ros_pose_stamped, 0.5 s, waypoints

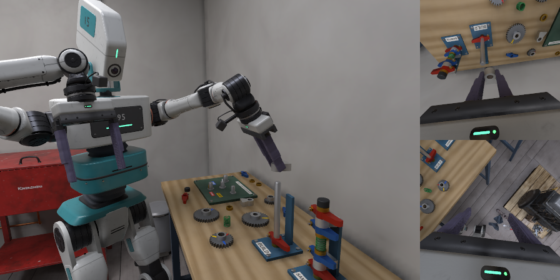R 405 -209 303, 24 0 -97, 0 -100 0, 110. L 658 207 261, 25 43 -87, -86 52 1, 31. Base. Camera 1016 -479 491, -66 73 -20, 74 67 -3
right_pose: {position: {x: 0.4052, y: -0.2092, z: 0.3025}, orientation: {x: -0.993, y: 0.000, z: -0.121, w: 0.000}}
right_gripper: {position: 0.1099}
left_pose: {position: {x: 0.6578, y: 0.2067, z: 0.2609}, orientation: {x: -0.474, y: 0.843, z: 0.128, w: 0.221}}
left_gripper: {position: 0.0312}
base: {forward: 0.0000, left: 0.0000, turn_left: 0.000}

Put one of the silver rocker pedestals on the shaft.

right_pose: {position: {x: 0.4051, y: -0.2090, z: 0.3026}, orientation: {x: -0.993, y: 0.000, z: -0.121, w: 0.001}}
left_pose: {position: {x: 0.6717, y: 0.1910, z: 0.2454}, orientation: {x: -0.473, y: 0.842, z: 0.126, w: 0.227}}
left_gripper: {position: 0.0002}
